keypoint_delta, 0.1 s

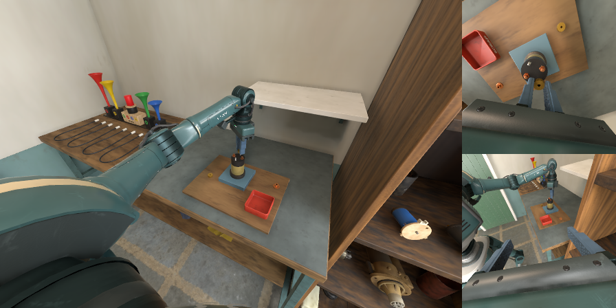R 385 180 82, -67 43 60, 64 -7 76, 110. L 38 389 563, -1 100 1, -40 -1 92, 20. Base. Head 34 36. Camera 536, 0 59 81, 100 0 0

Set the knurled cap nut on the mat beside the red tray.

R500500500 L500496500508501481491501519
